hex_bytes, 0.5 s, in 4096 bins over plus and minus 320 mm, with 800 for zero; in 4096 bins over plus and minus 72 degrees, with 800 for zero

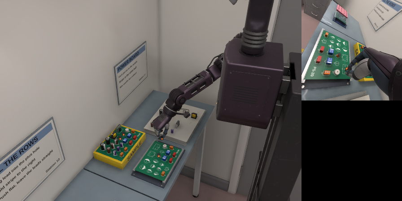R 24 912 976, 0 100 0, -84 0 -55, 3, tips 13 28 104, 13 49 105, 6 37 52, -9 36 47, -18 35 43. Base. Camera 1792, -2 59 81, 100 3 0

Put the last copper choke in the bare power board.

89385F8B9800800800FFF800800800800800800800800800800800800800800800800800800
